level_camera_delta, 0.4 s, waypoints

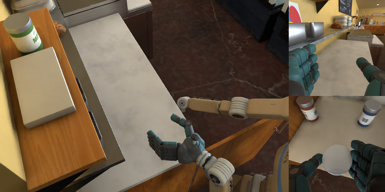R 45 1535 761, -53 74 -42, -62 0 79, 72, tips 0 -50 180, 43 48 184, 14 48 184, -14 48 184, -43 48 184. L 43 965 498, -72 10 69, 69 1 72, 109, tips 0 69 180, 43 -66 184, 14 -66 184, -14 -66 184, -43 -66 184. Camera 2164, -3 82 57, 100 4 0

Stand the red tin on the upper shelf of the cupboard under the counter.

R494505497501506500485t500525495i500488499m500487498r500487498l500488499 L499501500500500500501t500501500i500500500m500500500r500500500l500500500
